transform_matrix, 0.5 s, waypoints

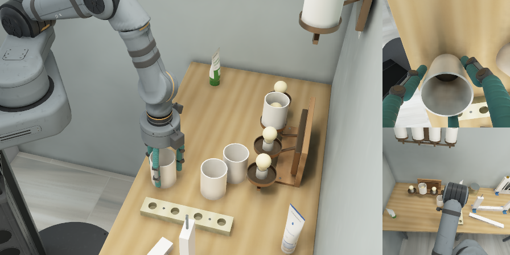R 354 -138 38, -1 1 -100, 99 -11 -1, 76. Camera 120 -940 1010, 26 67 -70, 93 -37 0
matrix: 0.111 0.994 -0.006 0.354 0.994 -0.111 0.008 -0.138 0.007 -0.007 -1.000 0.038; gripper: 0.076

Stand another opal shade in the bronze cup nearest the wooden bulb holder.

matrix: 0.112 0.994 -0.008 0.355 0.994 -0.111 0.007 -0.139 0.006 -0.009 -1.000 0.031; gripper: 0.065
